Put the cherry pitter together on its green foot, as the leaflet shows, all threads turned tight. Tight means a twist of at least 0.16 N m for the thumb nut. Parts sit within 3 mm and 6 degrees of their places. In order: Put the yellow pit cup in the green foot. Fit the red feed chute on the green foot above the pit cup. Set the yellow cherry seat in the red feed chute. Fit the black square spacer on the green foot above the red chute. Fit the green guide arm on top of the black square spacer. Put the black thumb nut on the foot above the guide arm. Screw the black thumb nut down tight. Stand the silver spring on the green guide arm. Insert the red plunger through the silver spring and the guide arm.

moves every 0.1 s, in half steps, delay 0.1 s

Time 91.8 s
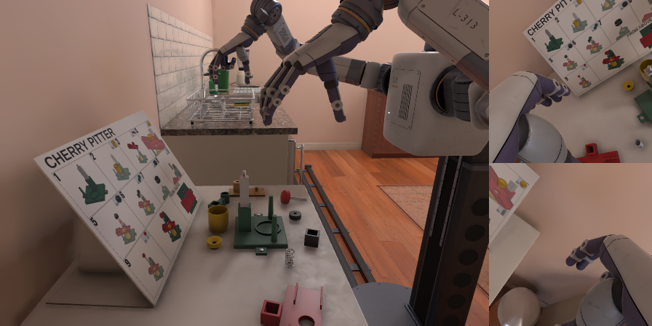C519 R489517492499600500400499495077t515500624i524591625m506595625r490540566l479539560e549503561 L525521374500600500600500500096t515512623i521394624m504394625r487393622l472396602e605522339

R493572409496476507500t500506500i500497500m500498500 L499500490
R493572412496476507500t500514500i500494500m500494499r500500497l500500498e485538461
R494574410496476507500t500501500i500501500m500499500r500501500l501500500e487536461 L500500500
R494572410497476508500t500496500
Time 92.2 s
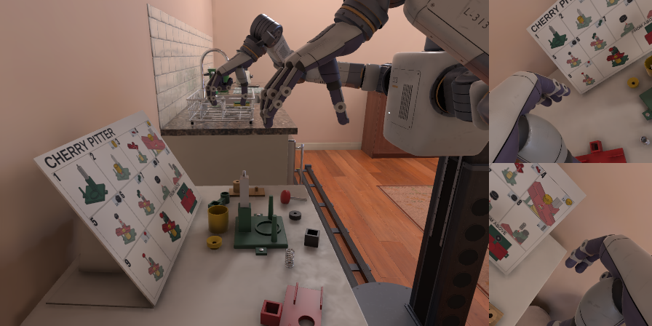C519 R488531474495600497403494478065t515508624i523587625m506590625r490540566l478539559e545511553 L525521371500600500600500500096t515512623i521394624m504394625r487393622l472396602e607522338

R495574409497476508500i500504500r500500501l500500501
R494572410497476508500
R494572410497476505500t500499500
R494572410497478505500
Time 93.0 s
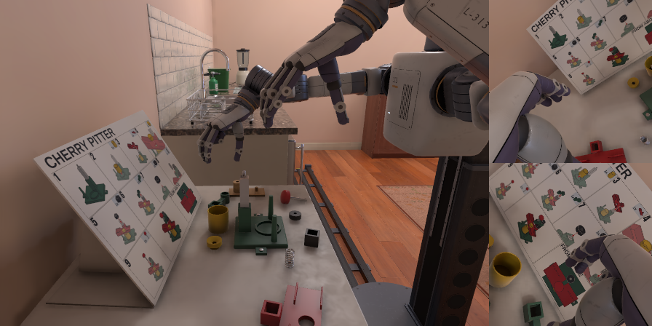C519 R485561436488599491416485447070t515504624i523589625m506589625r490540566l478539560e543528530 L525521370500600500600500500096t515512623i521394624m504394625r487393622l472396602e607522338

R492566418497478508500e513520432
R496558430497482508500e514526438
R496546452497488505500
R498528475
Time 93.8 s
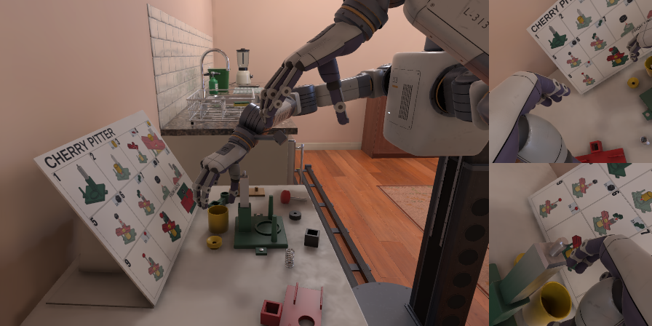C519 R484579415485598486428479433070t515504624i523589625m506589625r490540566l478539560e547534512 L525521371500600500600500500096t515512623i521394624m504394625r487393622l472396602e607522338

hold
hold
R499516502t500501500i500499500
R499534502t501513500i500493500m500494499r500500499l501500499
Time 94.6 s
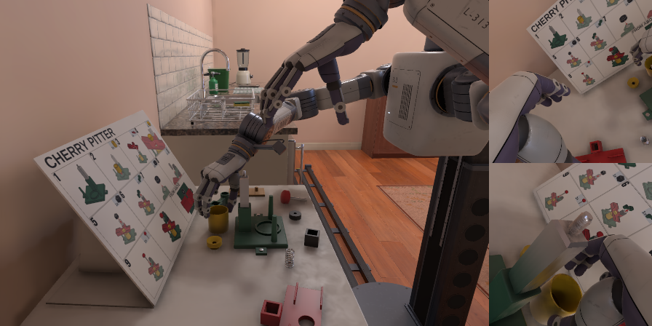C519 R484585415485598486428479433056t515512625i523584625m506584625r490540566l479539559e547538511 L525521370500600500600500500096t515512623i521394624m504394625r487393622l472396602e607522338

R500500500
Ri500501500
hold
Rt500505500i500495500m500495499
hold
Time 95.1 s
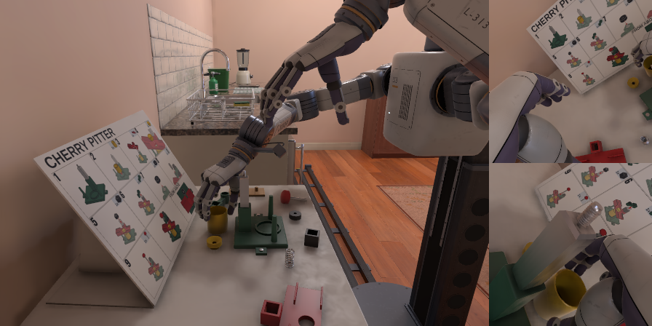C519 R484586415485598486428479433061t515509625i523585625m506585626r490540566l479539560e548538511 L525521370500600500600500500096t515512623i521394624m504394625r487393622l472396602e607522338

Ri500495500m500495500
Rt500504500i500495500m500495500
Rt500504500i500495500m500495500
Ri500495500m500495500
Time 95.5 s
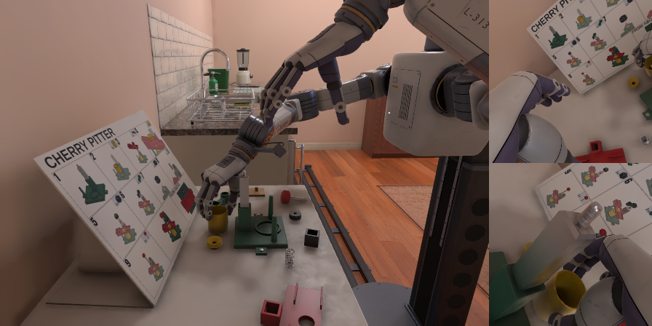C519 R484586415485598486428479433049t515514625i523579625m506578625r490540566l479539560e548538511 L525521370500600500600500500096t515512623i521394624m504394625r487393622l472396602e607522338

Rt500499500i500499500m500495500
Rt500503500i500499500m500499500l500500499
Rt500511499i500496500m500497499r500500498l500500498
Rt501518497i499493499m500495498r500500497l501500497
R500488500t501518497i499492499m500493498
R500464500t501518497i499490499m500491498r500500497l501501497
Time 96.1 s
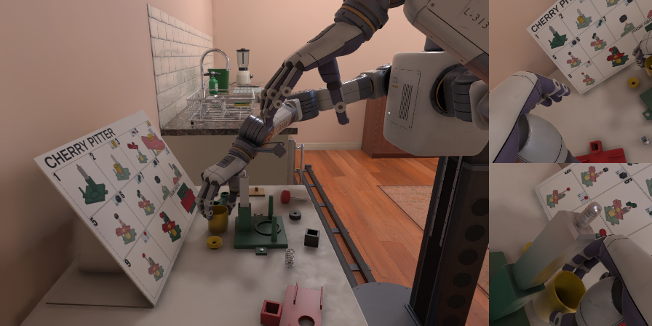C519 R484586415485598486428479433044t515517624i524577625m506576625r490540564l479539558e548538511 L525521370500600500600500500096t515512623i521394624m504394625r487393622l472396602e607522338

R500432500i499489498m500490498r500500497
R502406501l501500498e489448510
R501388498i499490498m500491498r500500497l500500498e490426508
R500382500e492414505
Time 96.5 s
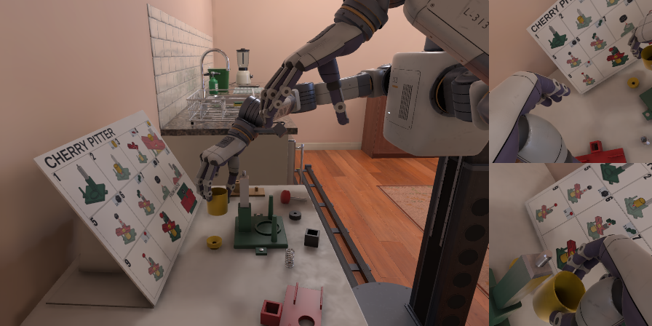C519 R484571416484598486428479433043t515516625i523575625m506575625r490540561l479540555e546532513 L525521370500600500600500500096t515512623i521394624m504394625r487393622l472396602e607522338

R503384499m500492498r500501497l500500498e498422499
R504384501e501422496
R528402494500496500500r500501498l500501498e502430504
R565436488500492500500e500450522
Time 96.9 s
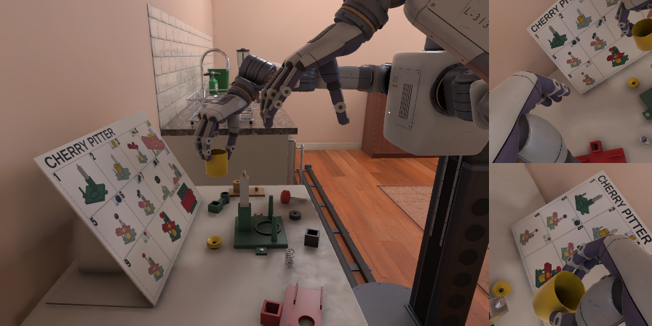C519 R484547415484598486429479433043t515516625i523575625m506575625r490541558l479540553e545515513 L525521370500600500600500500096t515512623i521394624m504394625r487393622l472396602e607522338

R596470484500488500500e497468529
R609490483500486500500r499501499l500501499e497480527
R602510483501486498500
R584530485501488498500
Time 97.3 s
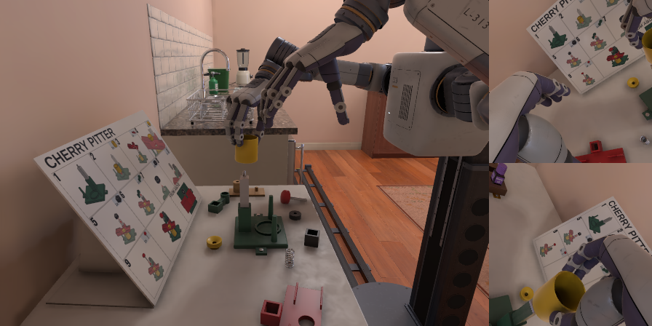C519 R504541412485598485435479427043t515516625i523575625m506575625r490541557l478541552e545507518 L525521371500600500600500500096t515512623i521394624m504394625r487393622l472396602e607522338

R553548492t501519496r500502499
R522556495
R504560498498498499500
R500558500
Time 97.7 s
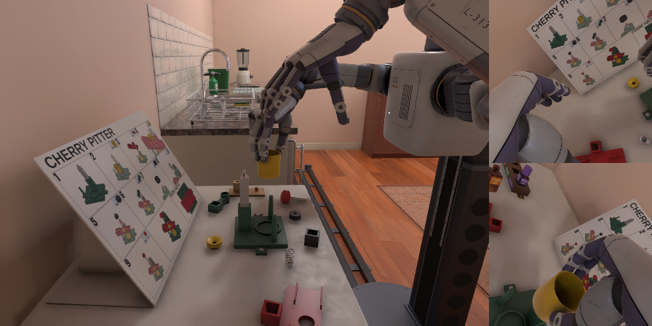C519 R513551410486598484437479425043t515516624i523575625m506575625r490543556l478541551e544511519 L525521370500600500600500500096t515512623i521394624m504394625r487393622l472396602e607522338

R499558502
R500558500
R500558500
R500558500
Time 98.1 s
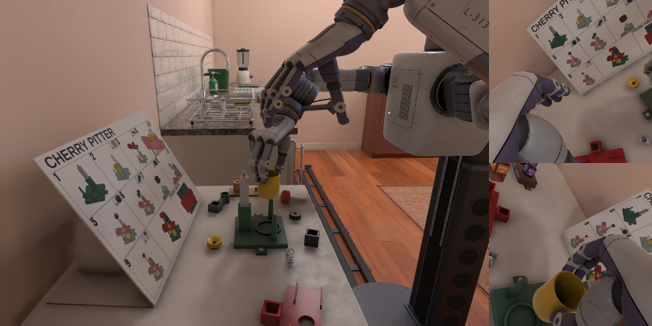C519 R513563410487598484438479424043t515516624i523575625m506575625r490543556l478541551e544518520 L525521370500600500600500500096t515512623i521394624m504394625r487393622l472396602e607522338

R500558500
R500558500
R500554500e504552493
R500548500e507556497
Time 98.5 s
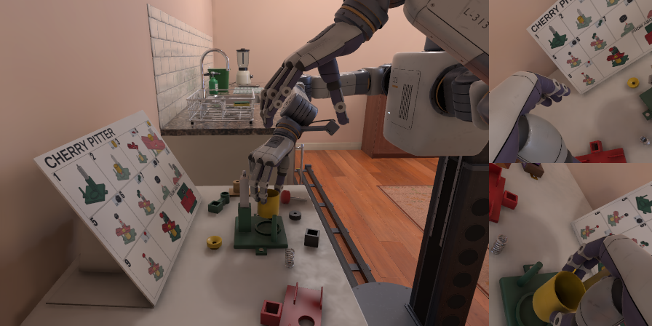C519 R513575410487598484438479424043t515516624i523575625m506575625r490543556l478541551e544526520 L525521370500600500600500500096t515512623i521394624m504394625r487393622l472396602e607522338

R500536500
hold
R500504500
hold
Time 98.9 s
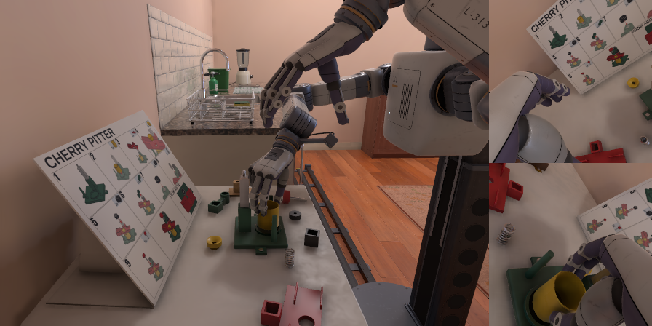C519 R513581410487598484438479424043t515516624i523575625m506575625r490543556l478541551e545534519 L525521370500600500600500500096t515512623i521394624m504394625r487393622l472396602e607522338

hold
R502502501503500499500
hold
R503504499
R500506500
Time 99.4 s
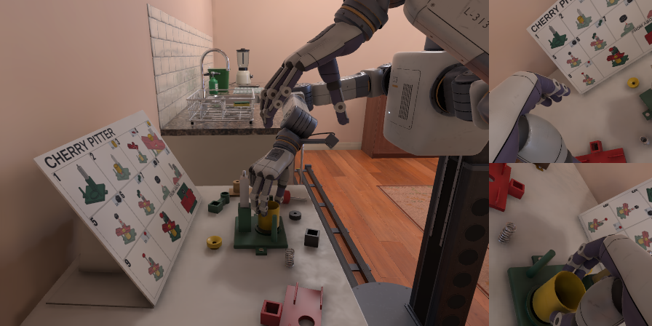C519 R514581410487598485438480424043t515516624i523575625m506575625r490543556l478541551e545533519 L525521370500600500600500500096t515512623i521394624m504394625r487393622l472396602e607522338

R500508500
R500506500
R500508500
R500506500
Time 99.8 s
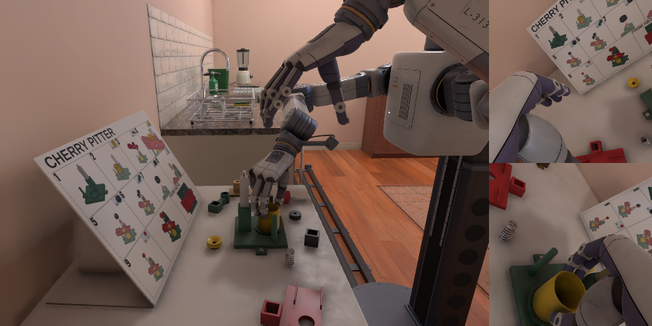C519 R514582410487598485438480424043t515516624i523575625m506575625r490543556l478541551e545534519 L525521370500600500600500500096t515512623i521394624m504394625r487393622l472396602e607522338

R500504500t502519497
hold
hold
hold
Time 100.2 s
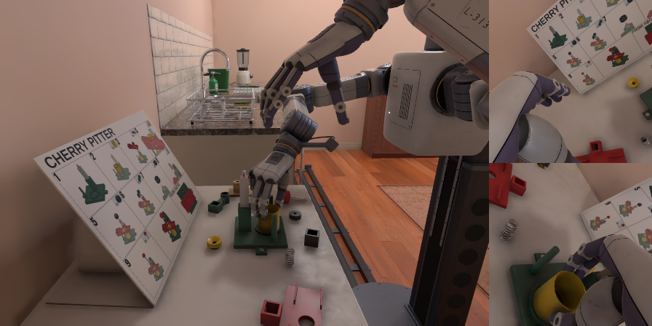C519 R514583410487598485438480424043t515516625i523575625m506575625r490543556l478541551e545535519 L525521370500600500600500500096t515512623i521394624m504394625r487393622l472396602e607522338

Rt501510499i500496500m500496499
Rt499500500i500499500m500499500
Rt500498500i500502500m500502500
Rt500496500i500504500m500504500
Rt500492500i500510500m500510500r500499502l500499501
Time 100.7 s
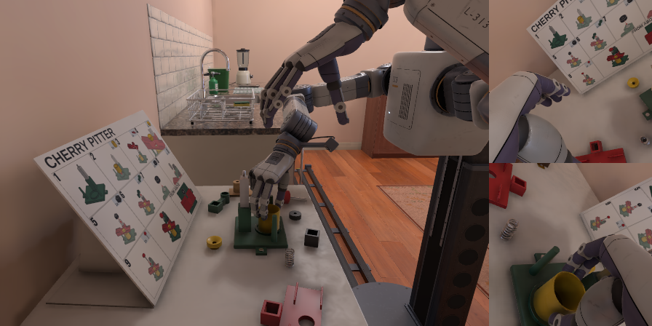C519 R514583410487598485438480424047t515514625i524577625m506576625r490543556l478541551e545535519 L525521370500600500600500500096t515512623i521394624m504394625r487393622l472396602e607522338

Rm500509500r500500504l501497503
Rt500496500i500505500r500499505l501498505
Rr500497505
R500488500r500497504
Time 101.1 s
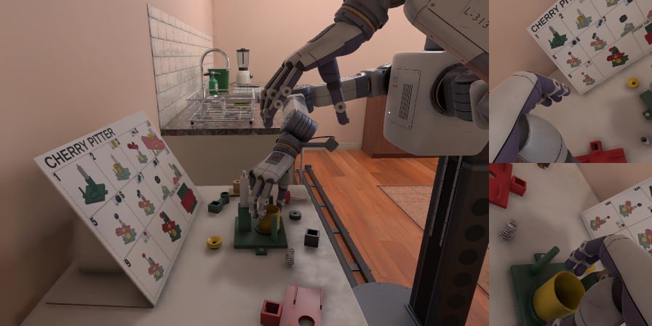C519 R514583410487598485438480424063t515507625i524585626m506585625r490542560l479539555e545535519 L525521370500600500600500500096t515512623i521394624m504394625r487393622l472396602e607522338

R500464500t500501500r500498503l500500502
R499434502r500500502
R501408503r500500502l500500502e492444502
R503394514501502498500r500500502e492434516
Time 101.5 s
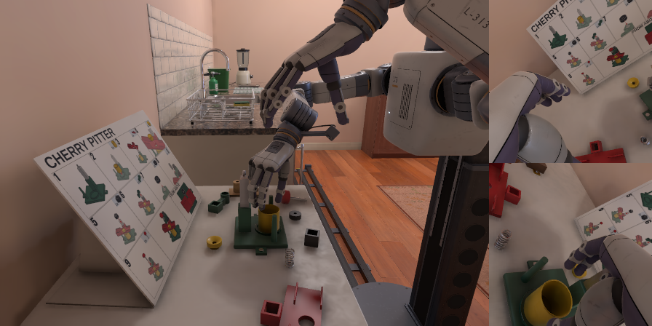C519 R514574411487598485438480424062t515508625i524585626m506586625r490540564l478539557e545531519 L525521370500600500600500500096t515512623i521394624m504394625r487393622l472396602e607522338

R507396533502504497500l500500502
R512414563505508496500
R514440588506510494500
R518460605507512493500e498470587
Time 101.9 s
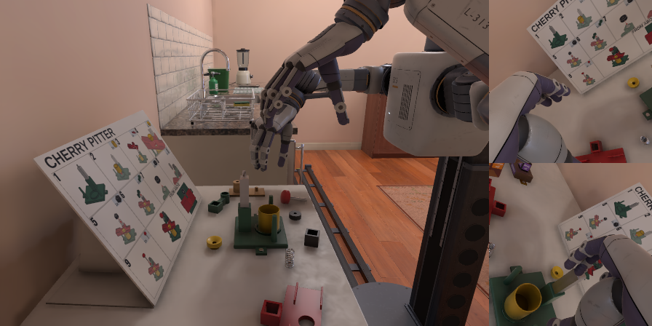C519 R516554420488598487435483426062t515508625i524585626m506586625r490540566l478539559e543519525 L525521370500600500600500500096t515512623i521394624m504394625r487393622l472396602e607522338

R519472610505512492500l501500500e503472590
R519474610505512492500
R519476610507514493500
R519474613508514491500
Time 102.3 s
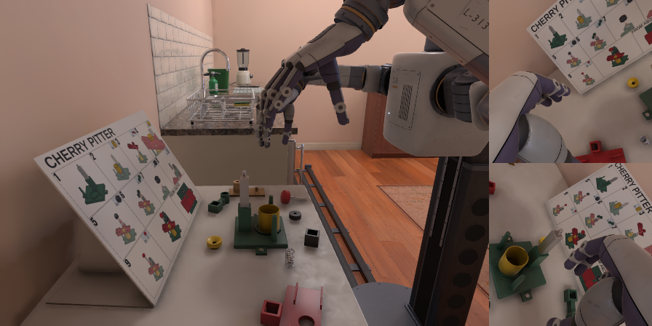C519 R520548442492599492428488432062t515508625i524585626m506586625r490540566l479539559e543514543 L525521370500600500600500500096t515512623i521394624m504394625r487393622l472396602e607522338

R519476610508512491500
R518474612508512491500e528480588
R518476607507512493500e533478584
R515480591505512492500
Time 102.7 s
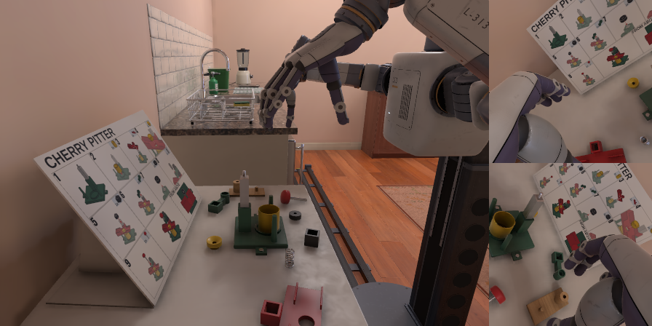C519 R524543465497600497421496438062t515508625i524585626m506586625r490540566l479539559e548510562 L525521370500600500600500500096t515512623i521394624m504394625r487393622l472396602e607522338

R511486567504508493500
R504492541503504495500
R502498518
R501500503
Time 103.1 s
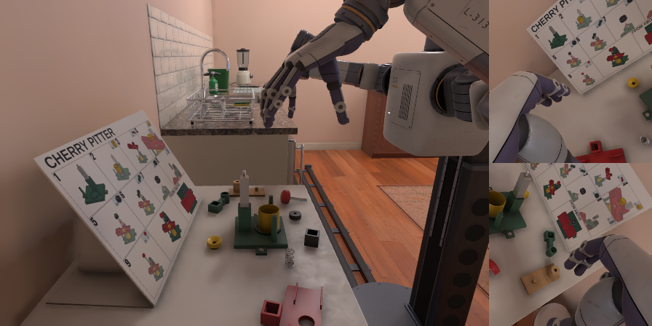C519 R526540477500600499418500442062t515508625i524585626m506586625r490540566l479539559e553508573 L525521371500600500600500500096t515512623i521394624m504394625r487393622l472396602e607522338

hold
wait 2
Lr500502500
Li501500500m501500500r500520501l501508504
Li502500500r501552487l503537506
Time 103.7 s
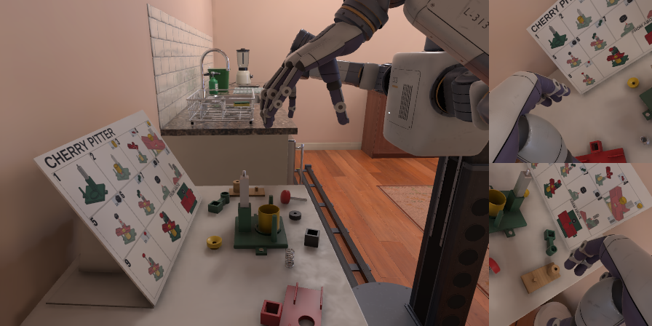C519 R526540477500600500418500442062t515508625i524585626m506586625r490540566l479539559e553508573 L525521370500600500600500500096t515512623i521394624m504394625r488393622l472396602e607522338

Lm502500500r502563458l507561486
Li502500500r502544447l506555457
Lr502516459l505528452
Lr501502485l501504471
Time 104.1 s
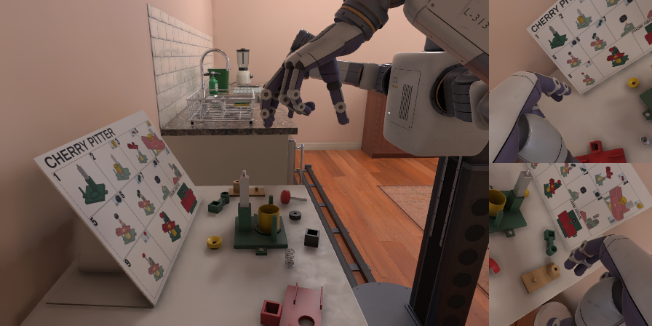C519 R526540477500600500418500442062t515508625i524585626m506586625r490540566l479539559e553508573 L525521370500600500600500500096t515512623i523394624m506394625r489459585l478457590e607522338

Ll500499491
Lr500500498
L497506501500502500500r500499496l500500498
L489516498501506498500r500500498
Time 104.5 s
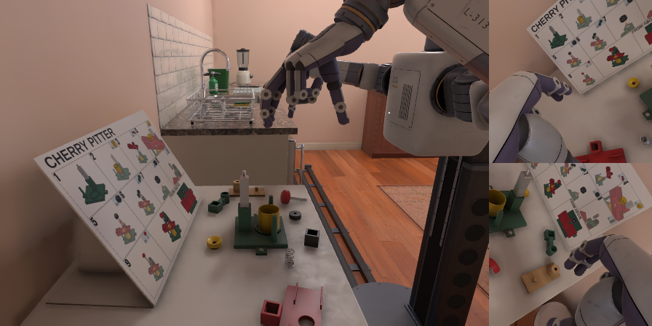C519 R526540477500600500418500442062t515508625i524585626m506586625r490540566l479539559e553508573 L525521370500600500600500500096t515512623i524395624m506394625r490461569l479461561e607522338

L479534496502512497500r500500499e507498497
L469552492503516495500e509494497
L464570486502518497500r500499499e512494496
L461584479502520497500e512500496
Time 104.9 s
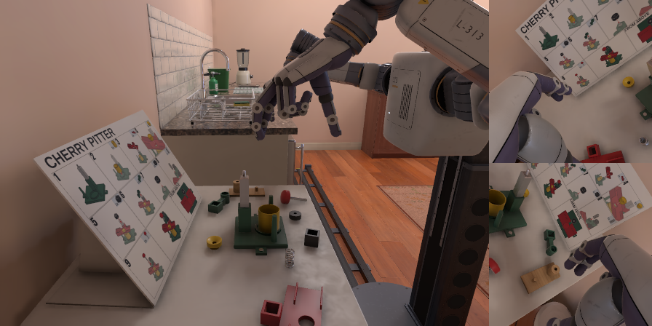C519 R526540477500600500418500442062t515508625i524585626m506586625r490540566l479539559e553508573 L521528370502600501600498493096t515512623i524395624m506394625r490460567l479461559e608522338

L462598470504520498500e513498494
L464604460504518501500e518500495
L472610448502514504500e518500495
L481608442499508504500e520500494
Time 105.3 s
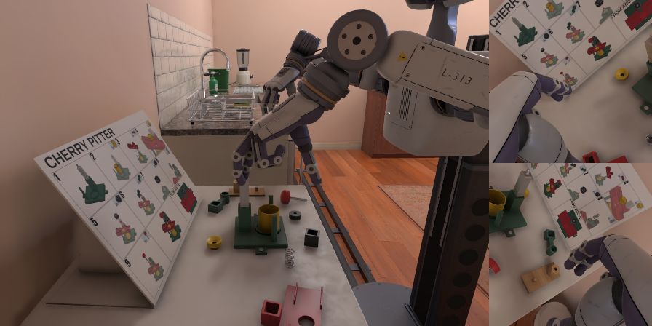C519 R526540477500600500418500442062t515508625i524585626m506586625r490540566l479539559e553508573 L513547364505600503598496479096t515512623i524395624m506394625r490460566l479461559e610522337

L489602440498504506500e518500495
L495588442497502505500e518500495
L501570451497502505500e512500496
L504548462495500504500e511498498
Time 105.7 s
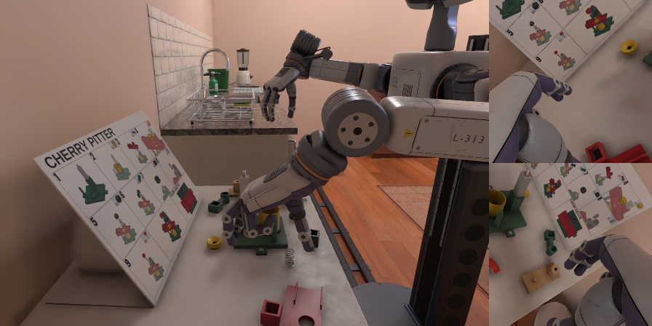C519 R526540477500600500418500442062t515508625i524585626m506586625r490540566l479539559e553508573 L511568352502600502597499474096t515512623i524395624m506394625r490460566l479461559e614522337

L504526476
L501510491
hold
L499500502
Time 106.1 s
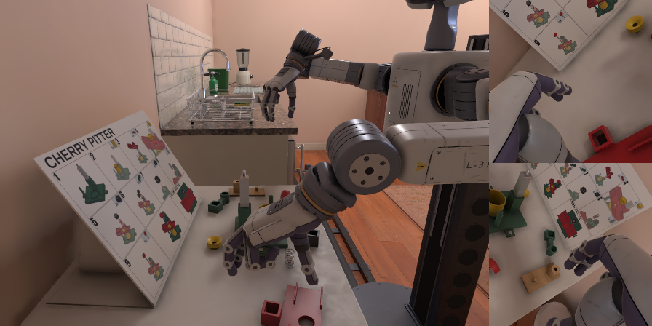C519 R526540477500600500418500442062t515508625i524585626m506586625r490540566l479539559e553508573 L511575346500600500597500474096t515512623i524395624m506394625r490460566l479461559e615522337

hold
Lt500499500i500501500m500501500
L500506500t500488501i500515501m500512500
L502516501i500515501
L502528501t500486501i500513500m500512500
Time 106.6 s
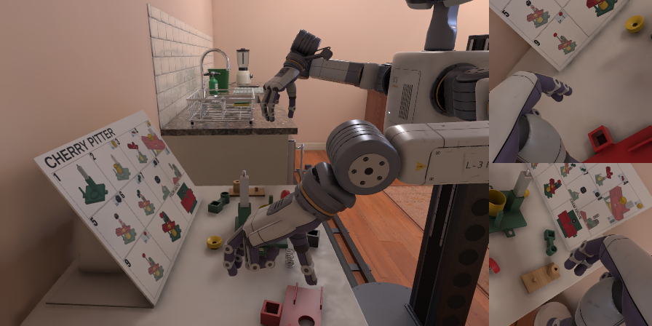C519 R526540477500600500418500442062t515508625i524585626m506586625r490540566l479539559e553508573 L511575347500600500597500474096t515509624i524399625m506397625r490460566l479461559e615522337

L502538501t500489500i500511500m500512500
L502546501t500488500i500512500m500512500
L500548500t500487500i500512500m500512500
L500544500t500489500i500505500m500511500
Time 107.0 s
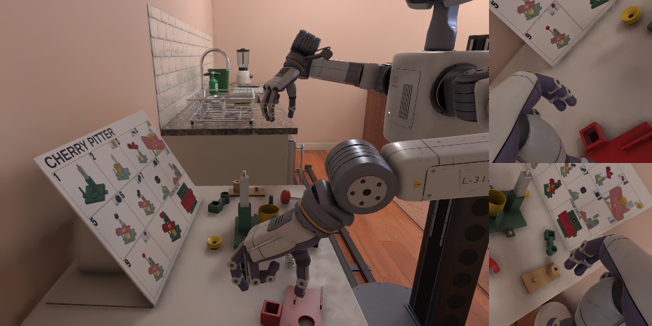C519 R526540477500600500418500442062t515508625i524585626m506586625r490540566l479539559e553508573 L511582347500600500597500474063t515493624i524417625m506413625r490460566l479461559e615523337

L500538500t500497500i500504500m500505500
L500530500t500498500m500505500
L500522500t500501500i500501500m500501500
L500514500t501486498i499507499m500507498r500500498l500500499
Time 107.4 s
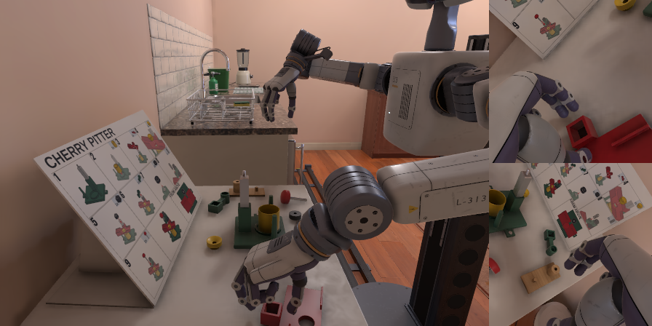C519 R526540477500600500418500442062t515508625i524585626m506586625r490540566l479539559e553508573 L511590347500600500597500474046t515485624i524424625m506423625r490460566l479461559e613524337

Lt500499500i500501500m500501500r499500500l501500500
L500502500502500501500t501485497i499508499m500507498r500500499l500500499
Lt499504501i500497501m500497501r500500501l500500501
hold
